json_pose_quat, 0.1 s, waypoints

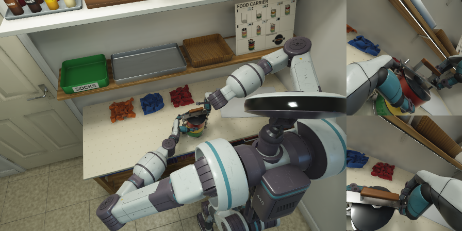R 535 -7 1019, -1 0 -100, 94 -33 -1, 18, tips 20 32 153, 33 66 153, 9 74 155. L 517 107 937, 19 -95 -26, -98 -20 0, 108, tips 21 3 154, 30 -126 155, 6 -124 155. Base. Camera -160 390 2036, 56 -14 -81, -27 -96 -2
{"right": {"position": [0.535, -0.007, 1.019], "rotation": [0.002, -0.816, -0.579, 0.002], "gripper": 0.018, "thumb": [0.020, 0.032, 0.153], "index": [0.033, 0.066, 0.153], "middle": [0.009, 0.074, 0.155]}, "left": {"position": [0.517, 0.107, 0.937], "rotation": [0.385, 0.614, -0.502, 0.471], "gripper": 0.108, "thumb": [0.021, 0.003, 0.154], "index": [0.030, -0.126, 0.155], "middle": [0.006, -0.124, 0.155]}, "base": [0.000, 0.000, 0.000]}

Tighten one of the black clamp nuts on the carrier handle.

{"right": {"position": [0.535, -0.006, 1.019], "rotation": [-0.001, -0.862, -0.507, 0.005], "gripper": 0.000, "thumb": [0.030, 0.058, 0.145], "index": [0.031, 0.058, 0.150], "middle": [0.008, 0.058, 0.147]}, "left": {"position": [0.516, 0.106, 0.937], "rotation": [0.384, 0.615, -0.501, 0.473], "gripper": 0.093, "thumb": [0.022, -0.012, 0.156], "index": [0.029, -0.119, 0.157], "middle": [0.006, -0.119, 0.155]}}
